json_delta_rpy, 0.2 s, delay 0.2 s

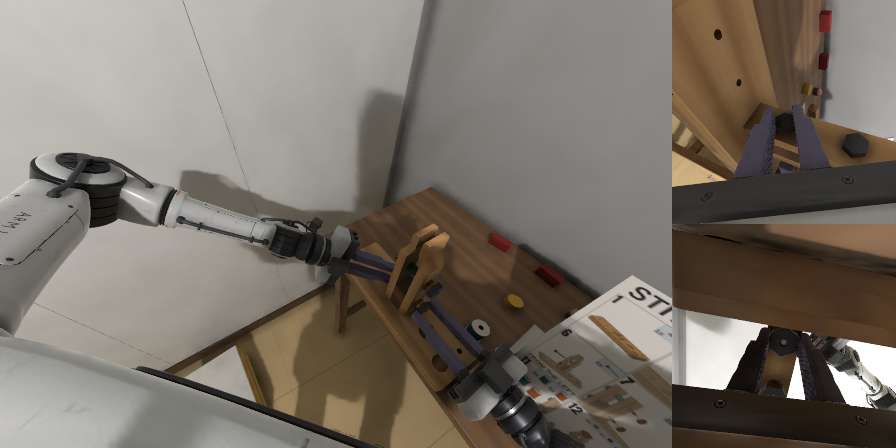R 383 -112 82, 69 73 -1, -73 69 -4, 35. L 457 -27 84, 20 -88 -43, 36 -35 87, 22. Base. Head 15 47. Camera 147 21 563, 66 18 -73, 26 -97 0

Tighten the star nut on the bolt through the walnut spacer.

{"right": {"position": {"x": -0.3, "y": 0.5, "z": 0.1}, "rotation": {"roll": 16.1, "pitch": 16.3, "yaw": 1.7}, "grip": 0.17}, "left": {"grip": 0.00}}
